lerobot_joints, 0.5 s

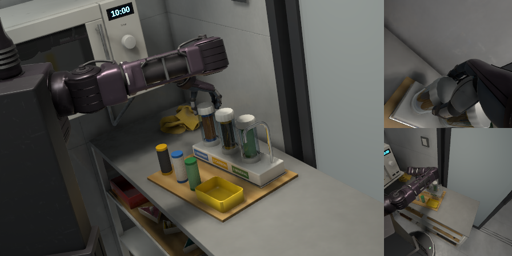R joints 90 73 -107 108 47 -81 105, 466 -405 178, 0 0 -100, 50 -87 0, 54, tips 13 4 104, 18 72 106, 3 70 105, -10 68 102, -23 69 91. Torso joints 709. Base. Camera -1150 -491 845, 91 8 -41, 0 -98 -18
{"j1.pos": 90.4, "j2.pos": 72.9, "j3.pos": -107.4, "j4.pos": 108.1, "j5.pos": 47.4, "j6.pos": -80.7, "j7.pos": 104.7, "grip.pos": 67, "thumb_x.pos": 12.7, "thumb_y.pos": 4.5, "thumb_z.pos": 104.4, "index_x.pos": 17.6, "index_y.pos": 71.6, "index_z.pos": 105.7, "middle_x.pos": 3.4, "middle_y.pos": 70.5, "middle_z.pos": 105.4, "ring_x.pos": -10.4, "ring_y.pos": 68.2, "ring_z.pos": 102.3, "little_x.pos": -23.0, "little_y.pos": 69.4, "little_z.pos": 91.4, "t1.pos": 709.3, "forward.pos": 0.0, "left.pos": 0.0, "turn_left.pos": 0.0}

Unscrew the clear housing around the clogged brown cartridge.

{"j1.pos": 90.5, "j2.pos": 77.6, "j3.pos": -107.4, "j4.pos": 109.8, "j5.pos": 45.6, "j6.pos": -70.0, "j7.pos": 89.7, "grip.pos": 43, "thumb_x.pos": 14.8, "thumb_y.pos": 38.7, "thumb_z.pos": 97.9, "index_x.pos": 17.3, "index_y.pos": 53.8, "index_z.pos": 103.4, "middle_x.pos": 3.2, "middle_y.pos": 59.2, "middle_z.pos": 103.2, "ring_x.pos": -10.4, "ring_y.pos": 63.4, "ring_z.pos": 102.3, "little_x.pos": -22.9, "little_y.pos": 65.3, "little_z.pos": 91.6, "t1.pos": 709.3, "forward.pos": -0.1, "left.pos": 0.0, "turn_left.pos": 0.0}
